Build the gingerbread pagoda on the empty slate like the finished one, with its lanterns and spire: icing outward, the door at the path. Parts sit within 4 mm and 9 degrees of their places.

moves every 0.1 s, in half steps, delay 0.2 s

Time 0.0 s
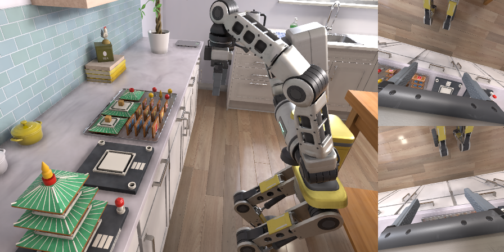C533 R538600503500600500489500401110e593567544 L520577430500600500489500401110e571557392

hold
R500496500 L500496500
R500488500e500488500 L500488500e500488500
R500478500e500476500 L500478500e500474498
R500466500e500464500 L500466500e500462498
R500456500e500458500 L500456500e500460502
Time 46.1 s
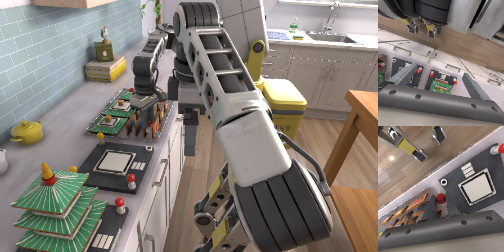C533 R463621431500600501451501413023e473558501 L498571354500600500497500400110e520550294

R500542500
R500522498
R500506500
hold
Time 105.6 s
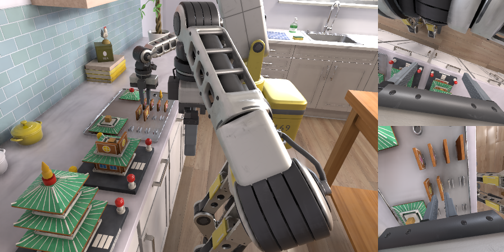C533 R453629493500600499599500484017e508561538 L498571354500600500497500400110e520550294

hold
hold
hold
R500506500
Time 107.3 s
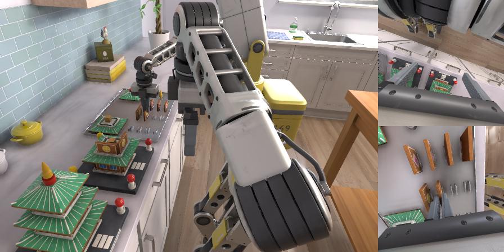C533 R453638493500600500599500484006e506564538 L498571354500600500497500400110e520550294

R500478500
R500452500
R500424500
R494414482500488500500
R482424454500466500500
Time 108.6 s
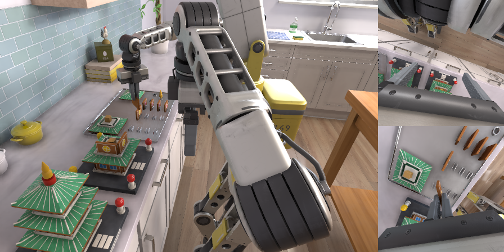C533 R444611470500600501576499565006e491552523 L498571354500600500497500400110e520550294

R478482441500424502500e466490454
R478482441500424502500
R478482441500424500500
R480484441500424500500
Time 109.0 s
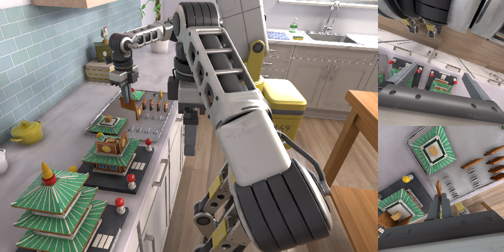C533 R440607457500600500529500596006e483551513 L498571354500600500497500400110e520550294

R478484439500424500500
R478484439500424500500
R478486439500424500500
R478488439500424500500
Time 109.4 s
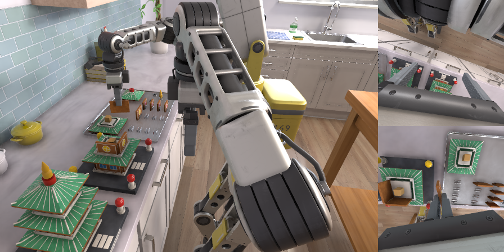C533 R435604444500600500472500596006e476551501 L498571354500600500497500400110e520550294

R476488438498424500500
R478488439498424500500
R478490439500426502500
R477490436500426502500
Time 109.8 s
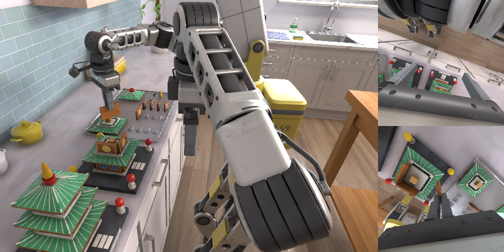C533 R430601431501600500425501566006e471553488 L498571354500600500497500400110e520550294

R477500436500436500500
R479518443500458500500
R488538458500478500500
R501556480
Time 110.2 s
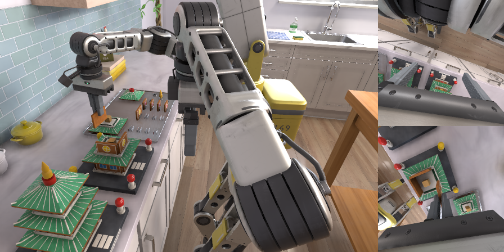C533 R425600417501600500403501522006e468556472 L498571354500600500497500400110e520550294

R510558494500498502500e497514514
R510546500e496512516
R508526500e498510510
R504512499
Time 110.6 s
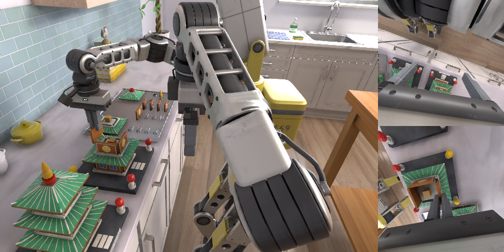C533 R426611413500600501401500516006e467560472 L498571354500600500497500400110e520550294

hold
hold
hold
R500502500
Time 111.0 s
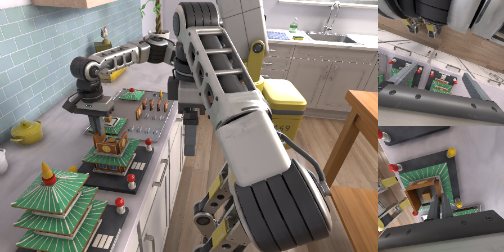C533 R426614413500600500401500516006e467561473 L498571354500600500497500400110e520550294

R502504500
R504508501
R504508501
R502508500
R500510500
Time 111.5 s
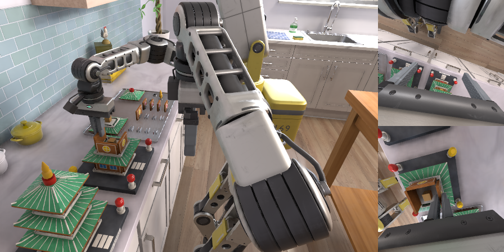C533 R427615413500600500401500516006e467561473 L498571354500600500497500400110e520550294

R500510500
R500510500
R500508500
hold
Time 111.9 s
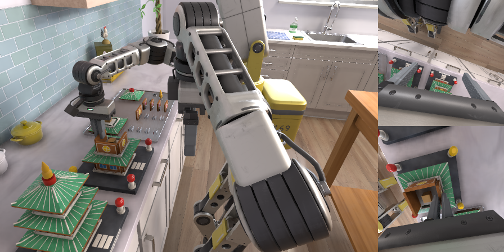C533 R427617413500600500401500516006e466562473 L498571354500600500497500400110e520550294

hold
R500502500500500500511
hold
hold
hold
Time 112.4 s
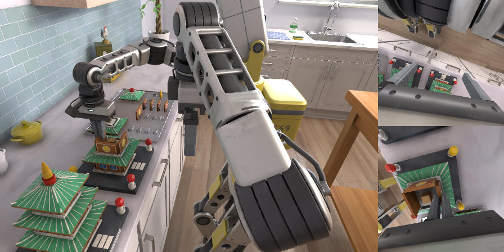C533 R427618413500600500401500516017e466562473 L498571354500600500497500400110e520550294

R500498500
R500486500
R501470504
R504456524
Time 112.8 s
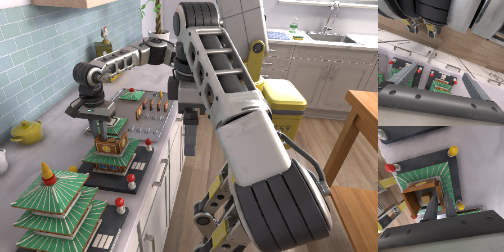C533 R427617413500600500401500516017e466562473 L498571354500600500497500400110e520550294

R510452550
R518472585
R524500611
R525518624
